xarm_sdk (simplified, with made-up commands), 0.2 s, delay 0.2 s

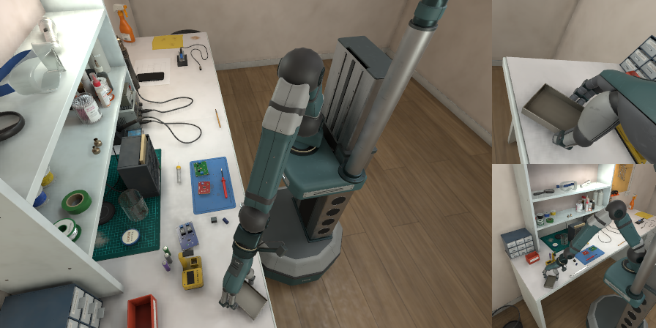R 369 448 22, -11 15 -98, 78 63 0, 59, tips 15 8 124, 21 82 125, 4 82 125. Camera 400 653 804, -13 -64 -76, -98 20 0
arm.set_servo_cartesian([369.1, 447.7, 22.3, 179.8, -10.6, 129.1])
arm.set_gripper_position(519)
arm.move_thumb(15.2, 8.0, 124.3)
arm.move_index(21.0, 81.5, 125.3)
arm.move_middle(4.1, 81.6, 125.2)

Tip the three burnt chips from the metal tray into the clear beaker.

arm.set_servo_cartesian([369.1, 447.5, 84.6, 179.8, -10.6, 129.0])
arm.set_gripper_position(733)
arm.move_thumb(15.2, -2.6, 124.3)
arm.move_index(21.0, 95.7, 125.3)
arm.move_middle(4.1, 95.7, 125.2)
